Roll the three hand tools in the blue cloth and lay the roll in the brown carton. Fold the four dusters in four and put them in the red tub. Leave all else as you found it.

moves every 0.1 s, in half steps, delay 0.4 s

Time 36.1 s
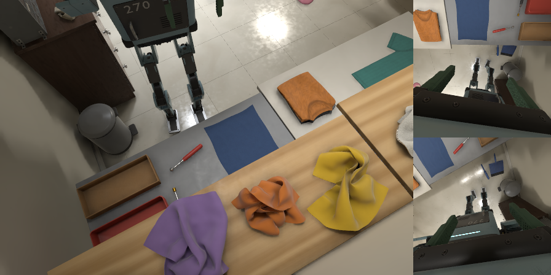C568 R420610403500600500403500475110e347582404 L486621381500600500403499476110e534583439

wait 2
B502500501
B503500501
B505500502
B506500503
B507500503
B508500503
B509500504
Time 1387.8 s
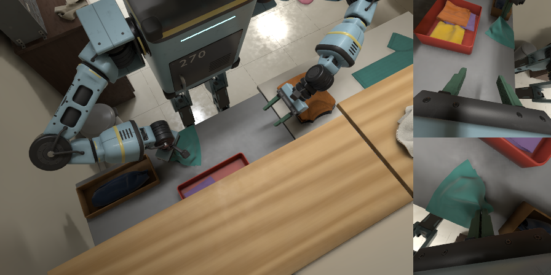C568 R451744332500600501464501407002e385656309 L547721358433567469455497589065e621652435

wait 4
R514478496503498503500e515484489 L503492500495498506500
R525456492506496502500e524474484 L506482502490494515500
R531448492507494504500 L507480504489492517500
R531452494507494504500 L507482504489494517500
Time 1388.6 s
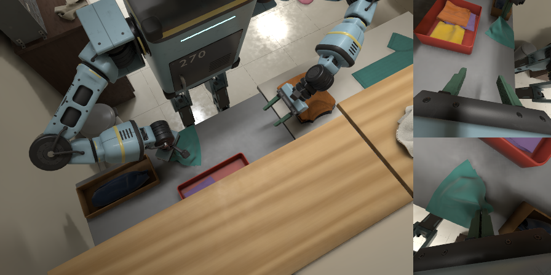C568 R451744332500600501464501407002e385656309 L547721358433567469455497589065e621652435

R531450497507496504500 L506478502486494517500
R530452499507496504500 L506480502487494515500
R529452503506494502500 L506482502489494517500
R529452506502492501500 L507482501489494517500
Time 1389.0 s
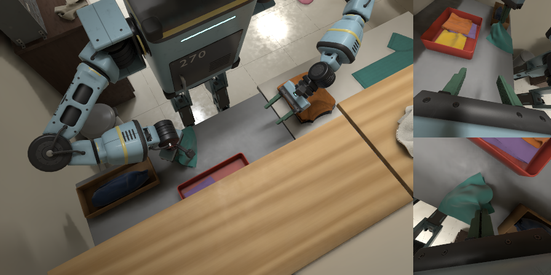C568 R457735331498600505467504406002e389652306 L548718358428558461452498588065e620653441

R530452507498492499500 L506482502489496517500
R531454510497492497500e533472489 L506482502490496515500
R532454511497492497500 L507482501490496515500
R535454511497492497500 L509482502490498515500
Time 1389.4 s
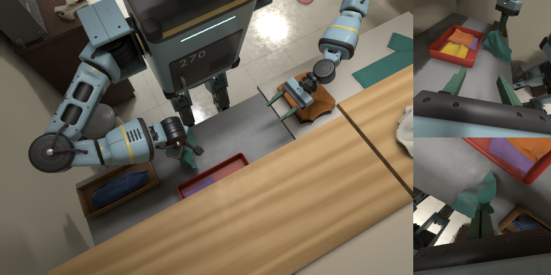C568 R463724331496599509471508405002e395647303 L550714359424545453448500585065e619656448

R534456513497492497500 L507484504490498515500e492518519
R534454513495492496500 L506484502490496515500e490522521
R534454513495492496500 L506484502491498516500e489526519
R534454513496492499500 L504482501490498515500e485534521
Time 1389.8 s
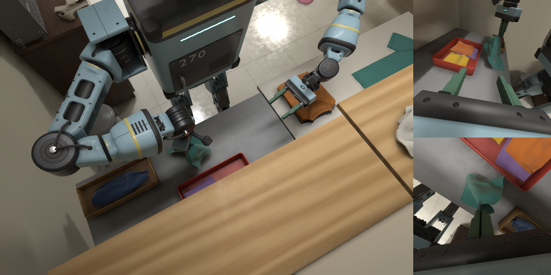C568 R470714333497600506477505403002e402641300 L552709359421532448445501584065e618658453

R534452510496490499500 L501484498489498517500e481540523
R531452510495490496500 L501486498490498515500e479542522
R529450509495488496500 L501484498490498515500e479540519
R528452510495488496500 L500486500490498515500e480540515
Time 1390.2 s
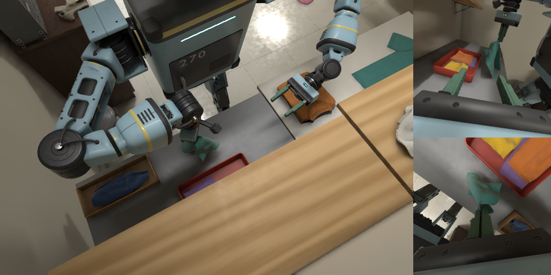C568 R477705336499600503483503402002e410636298 L553706360419520445444500583065e616662457

R531450510493486496500 L501482498490500515500e480536512
R529450509493486496500 L500484500490500515500e479536509
R530448507493486496500 L498484499488500514500e478536508
R528450508494486495500 L498488499491500514500e476538506
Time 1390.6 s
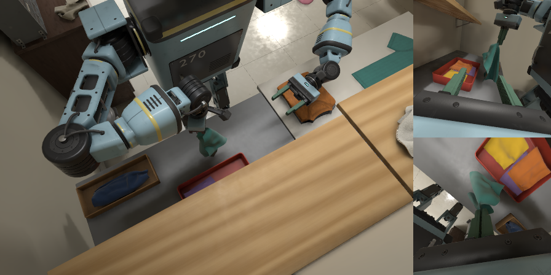C568 R484693338501600499492499400002e418628298 L553702360418504443443500582065e612671462

R528446508494486495500 L501484498491500514500e476536504
R526448506494488498500 L501486498490500515500e476536504
R525448505493488496500 L500486497490500515500e475536502
R523446504493486496500 L500486497490500515500e473536501
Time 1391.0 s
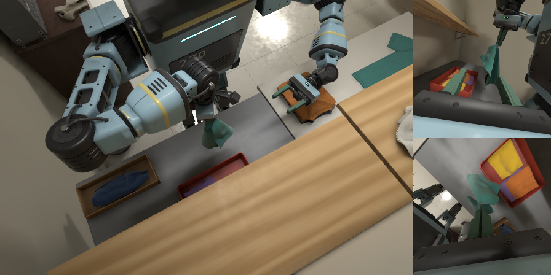C568 R491681340504600494502494400002e425621299 L553699360418491443443501582065e607679464

R522446502493486496500 L500486500490500515500e474534499
R520448501493486496500 L500486500491500514500e473534498
R518446500493480499500 L500484497491502514500e475532492
R517442499492478501500 L498484496490506515500e478532486
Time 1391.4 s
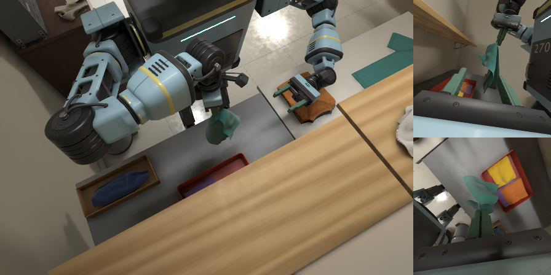C568 R496671341508599490510489401002e429613301 L554696359420479444443500582065e602687465

R514442496492476501500 L497486495490508515500e477532481
R514442496492476501500 L494486492491506514500e477530481
R514442493490476499500 L489486491493506515500e475530479
R515442492489476501500 L489488491493506515500e475532477
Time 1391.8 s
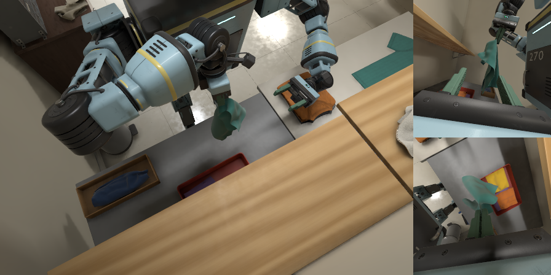C568 R501657342511598485525483405002e432607304 L554692359422465447444500583065e596694464

R515440492489476501500 L489486488491506514500e475530474
R515440492490476502500 L489486488491506514500e473528473
R513442490492476501500 L486486488493508515500e472528471
R512444492492476501500 L485486487493508515500e470528470
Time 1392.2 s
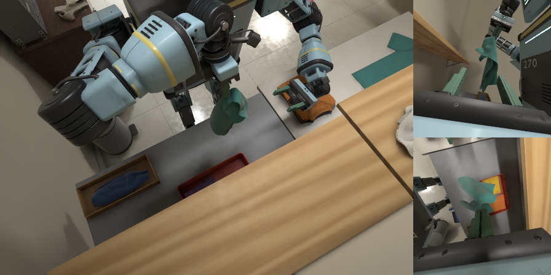C568 R504644341514597481542477412002e433601306 L552689358424453454449499586065e591701460

R514446493489476501500 L486488486493506515500
R514446493489476501500e499470520 L487486487490506515500
R516448493490476502500e494464526 L487488487491506516500e458528470
R515448494489478501500e498468524 L486488488493506515500e448532472
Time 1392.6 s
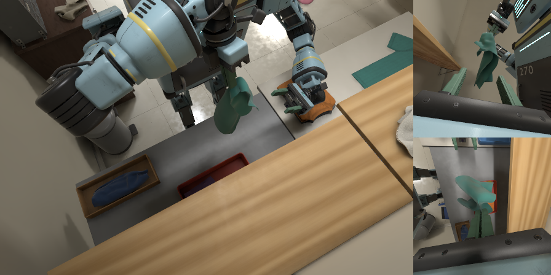C568 R507631339517596477558471424002e435597309 L549686355428443461453499588065e585707454

R515452494486478501500e501470524 L486490488493504515500e447530473
R515452494486478501500e497466529 L485488487494504516500e445526472
R515454494485478503500e501470527 L485488487494506516500e442524470
R515456494483478501500 L485488487493506518500e440522468
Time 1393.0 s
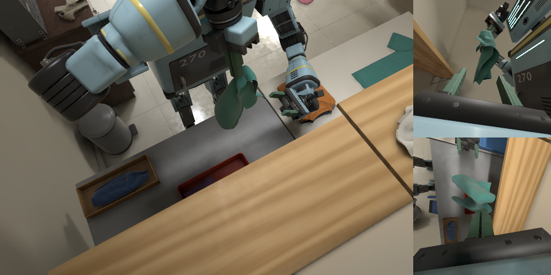C568 R510619337520594473571467438002e435590314 L546683352434432469458500591065e578713447

R515456494483478501500 L484488484493504518500e440518468
R517454496485478503500 L482488485494504516500e439514467
R517458496485478503500 L482488485494504516500e437512466
R517458496483478501500 L480490483494504516500e437510466
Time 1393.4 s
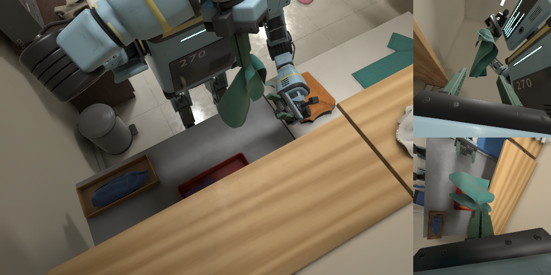C568 R513609336524591466581462455002e435584319 L543681349441423475462500592065e565719440

R515460497483478501500 L480490483494504516500e439506464
R515460497485478503500 L479490485493506518500e437500463
R517462496485480503500 L479490482493506518500e439498464
R515466497486480501500 L479490482493504515500e453496469
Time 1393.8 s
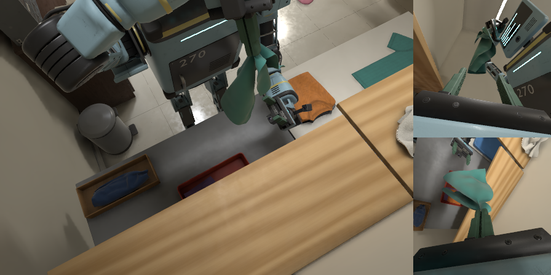C568 R517600335529587460588460474002e438581323 L539679346451415481465499594065e552723433

R510480498492488501500 L488494490e476498482
R503492500497496500500
L502502501502500501500
hold
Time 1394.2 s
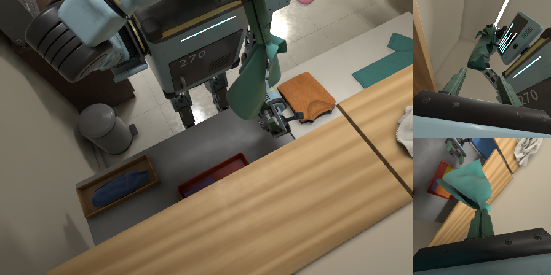C568 R521591334534583455591459494002e440578326 L534676342462408487469500595065e538723425

L500500500
hold
hold
hold
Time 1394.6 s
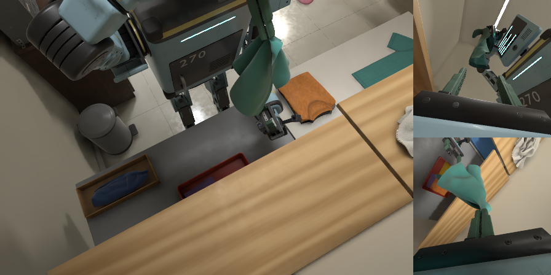C568 R521589334535582455591460498002e440578327 L533676341464407488469500595065e535723423

hold
hold
hold
hold
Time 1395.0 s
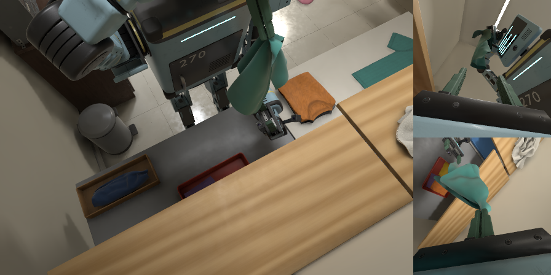C568 R521589334535582455591460498002e440578326 L533676341464407488469500595065e535723423

hold
hold
hold
hold
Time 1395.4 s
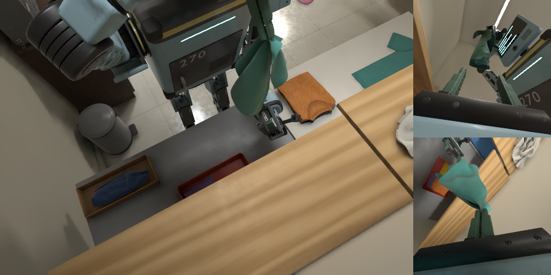C568 R521589334535582455591460498002e440578326 L533676341464407488469500595065e535723423

hold
hold
hold
hold
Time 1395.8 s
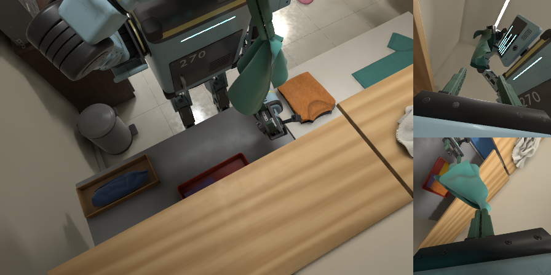C568 R521589334535582455591460498002e440578326 L533676341464407488469500595065e535723423

hold
hold
hold
hold
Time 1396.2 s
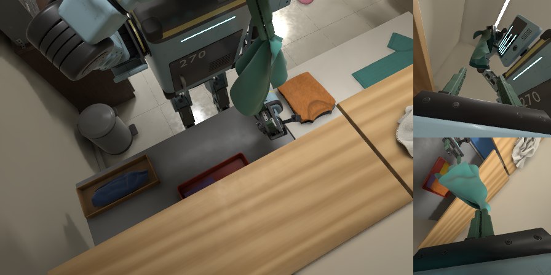C568 R521589334535582455591460498002e440578326 L533676341464407488469500595065e535723423

hold
hold
hold
hold
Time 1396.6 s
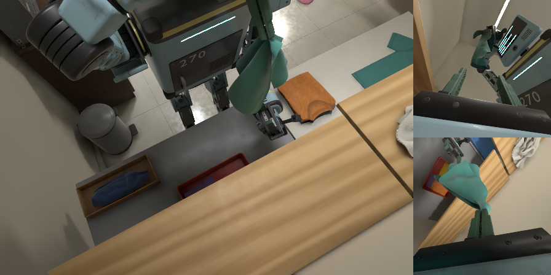C568 R521589334535582455591460498002e440578326 L533676341464407488469500595065e535723423

hold
hold
hold
hold
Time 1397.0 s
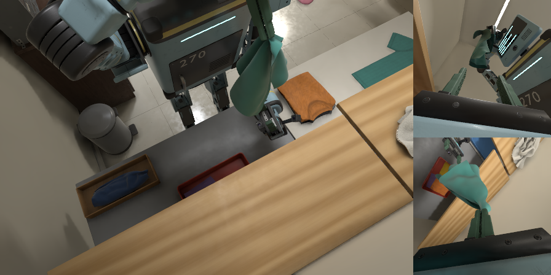C568 R521589334535582455591460498002e440578326 L533676341464407488469500595065e535723423

hold
hold
hold
hold
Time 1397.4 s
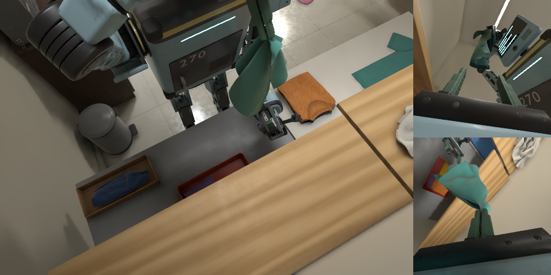C568 R521589334535582455591460498002e440578326 L533676341464407488469500595065e535723423

R500500500506512492500
R500502500514524486500
R498502499517526483500
R500500497518526484500
R500500497518528484500
R500502500517528483500
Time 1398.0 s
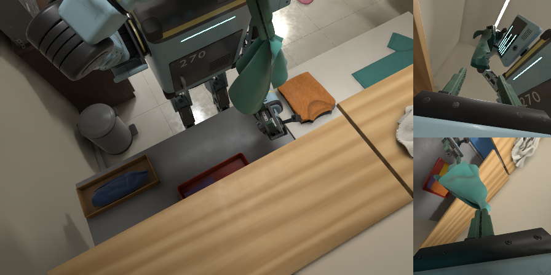C568 R521589334535582455591459497002e440578326 L533676341464407488469500595065e535723423

R500502500517528483500
R500500500518528484500
R498500499518528484500
R498500499517528483500e489496501
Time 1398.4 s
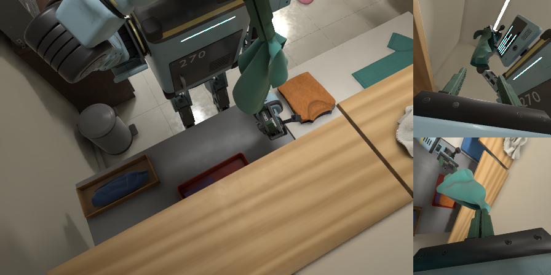C568 R521589334536584459581450469002e439578326 L533676341464407488469500595065e535723423

R500500500517528486500
R500500500517528486500
R501502498519528487500
R501500498519528487500
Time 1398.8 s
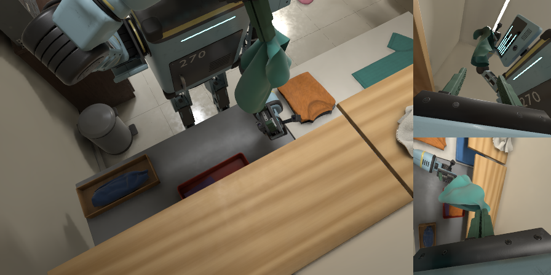C568 R521590334538584462565446446002e438579325 L533676341464407488469500595065e535723423

R500500500519528487500
R499500502519528487500
R499500502519530487500e492496504
R500500500519530487500
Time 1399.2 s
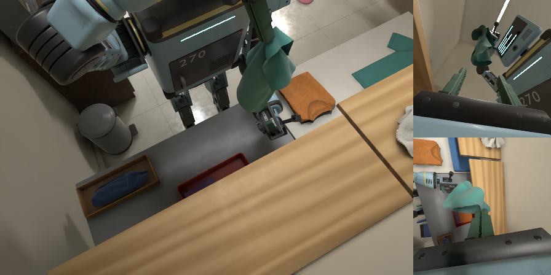C568 R521590334540585464547448429002e436578325 L533676341464407488469500595065e535723423

R500500500519528487500
R500498500519528487500
R498498499517528489500
R500500500517530489500
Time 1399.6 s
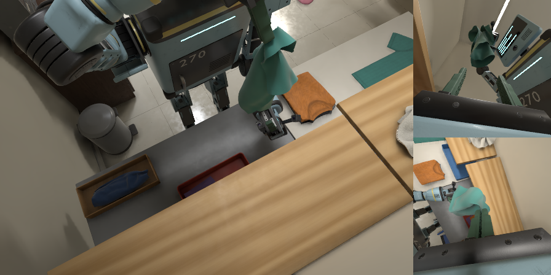C568 R521590334541586468522457412002e435578325 L533676341464407488469500595065e535723423

R502500501519530487500
R500500500520528488500e490496502
R498500499519528490500
R500500500518530491500
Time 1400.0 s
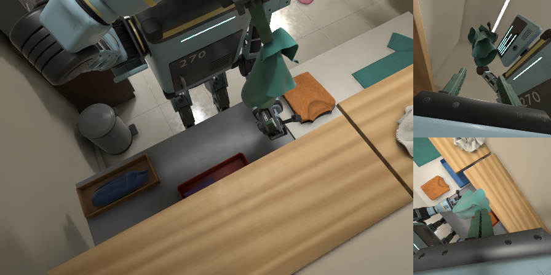C568 R521590334542586471498469405002e434578325 L533676341464407488469500595065e535723423

R500502500519530493500
R500500500521530491500
R500498500521530491500
R500500500518530491500
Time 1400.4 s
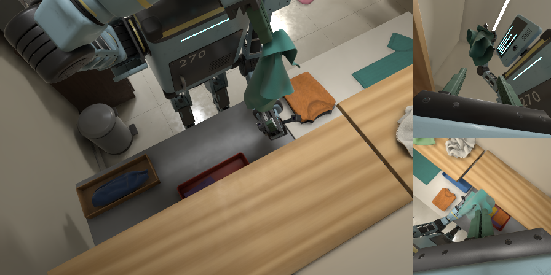C568 R521590334543586474474484405002e432577325 L533676341464407488469500595065e535722423

R500500500518530491500
R500500500521530491500e491496505
R500500500521530491500
R500500500518530491500
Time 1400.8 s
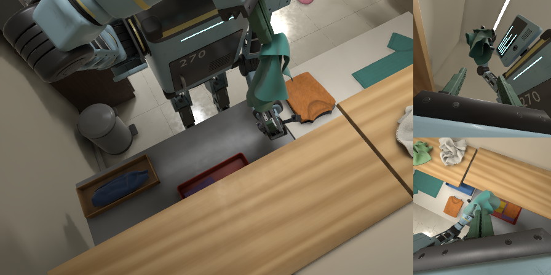C568 R521590334543587477452501412002e432577325 L533676341464407488469500595065e535723423

R500498500518530491500
R500500500519530493500
R500500500519530493500
R500500500519530493500
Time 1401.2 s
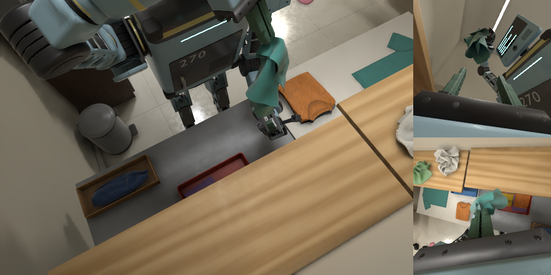C568 R521590334543588480434516427002e431577326 L533676341464407488469500595065e535723423

R500500500519530493500
R500500500518530494500e505504494
R500500500518530494500
R500500500519530495500
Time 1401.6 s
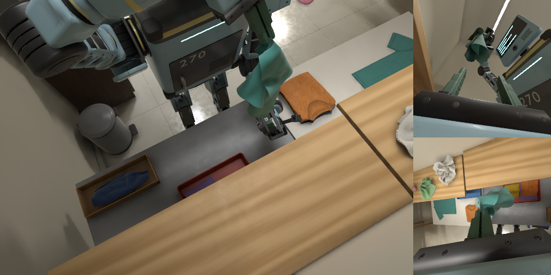C568 R521590334544588482421528445002e430576327 L533676341464407488469500595065e535723423

R498500499519532495500
R500500500518532494500
R500500500518530494500
R500500500519530493500e500502497
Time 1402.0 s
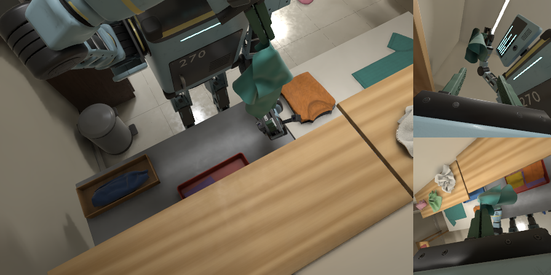C568 R521590334545588484412539472002e430577326 L533676341464407488469500595065e535722423

R500500500519532493500e503508490
R500500500518528494500
R500498500511516496500
hold
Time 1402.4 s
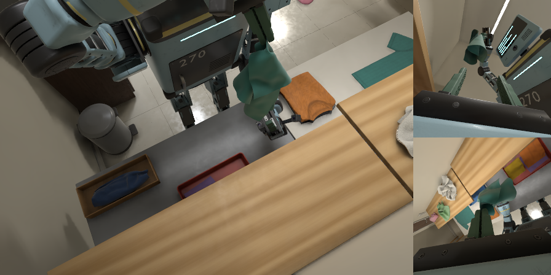C568 R521590334544589486410544496002e429576327 L533676341464407488469500595065e535722423

R500500500500502500500
hold
hold
hold
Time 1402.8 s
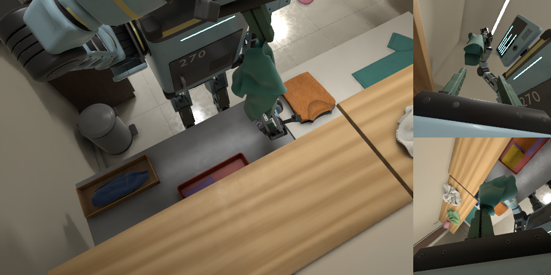C568 R521590334546588489415547523002e429577325 L533676341464407488469500595065e535722423

hold
hold
hold
hold
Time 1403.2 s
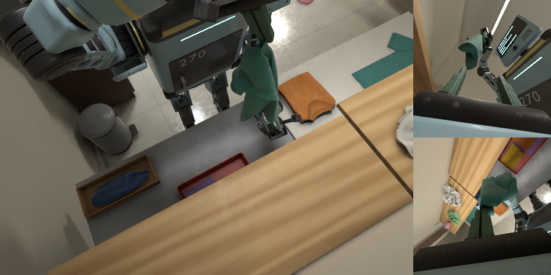C568 R521590334545588488415547523002e429577325 L533676341464407488469500595065e535722423

hold
hold
hold
hold
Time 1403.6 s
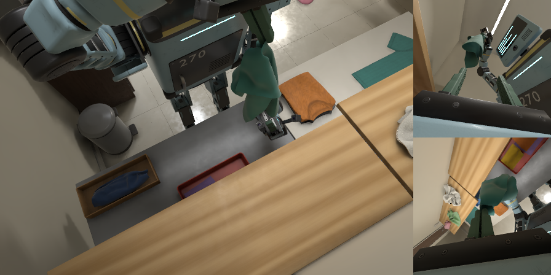C568 R521590334545588488415547523002e429577325 L533676341464407488469500595065e535722423

hold
hold
hold
hold
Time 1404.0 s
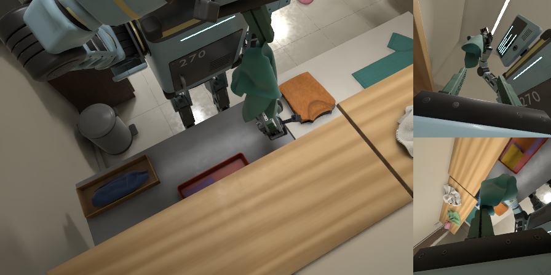C568 R521590334545588488415547523002e429577325 L533676341464407488469500595065e535722423

hold
hold
hold
hold
